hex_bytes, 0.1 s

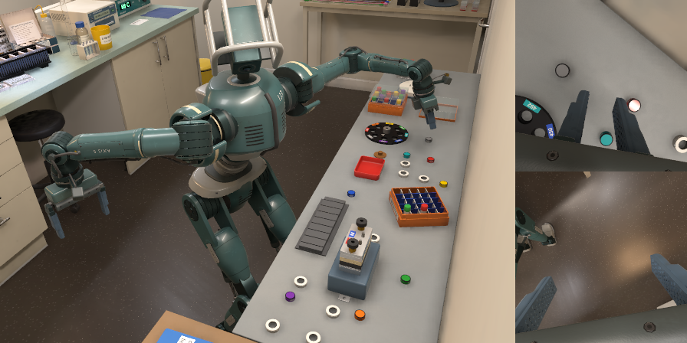R -467 723 909, 0 100 0, -71 0 -71, 110. L 571 801 1482, 32 95 0, 0 0 -100, 29. Base. Camera 915, -3 55 84, 100 5 0

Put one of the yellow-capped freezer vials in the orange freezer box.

8008008008008008000008556DB81B800800800BC7800800800
